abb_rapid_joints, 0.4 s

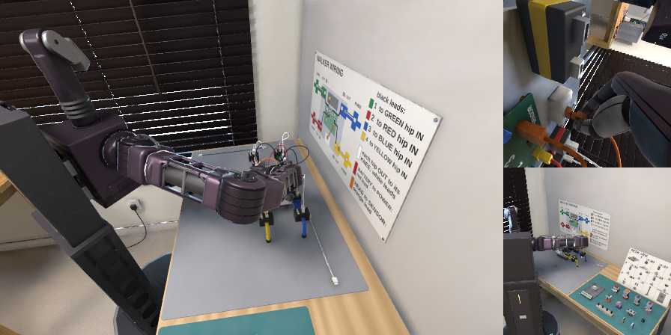R joints 64 91 -90 98 -20 64 0, 382 -304 110, 68 53 -51, -63 78 -3, 0, tips 13 30 105, 14 47 106, 5 37 53, -8 36 47, -18 35 43. Torso joints 573. Base. Camera -155 -695 646, 64 49 -60, 56 -83 -8
MoveAbsJ [64.5,90.7,-90.5,97.9,-20.0,63.8,0.4], vmax, fine, tool0;
g_MoveTo 0.0;
Set_thumb [13.1,30.1,104.9];
Set_index [14.0,46.8,105.8];
Set_middle [5.5,37.5,53.0];
Set_ring [-8.3,36.4,46.8];
Set_little [-18.2,35.0,42.9];
Set_torso [572.7];
Set_base [0.0,0.0,0.0];

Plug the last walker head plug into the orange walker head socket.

MoveAbsJ [62.2,88.4,-92.1,93.1,-12.2,67.7,0.7], vmax, fine, tool0;
Set_thumb [14.5,41.2,101.1];
Set_index [15.5,35.5,101.7];
Set_middle [5.5,37.5,52.9];
Set_ring [-8.4,36.6,46.7];
Set_little [-17.8,34.3,43.0];
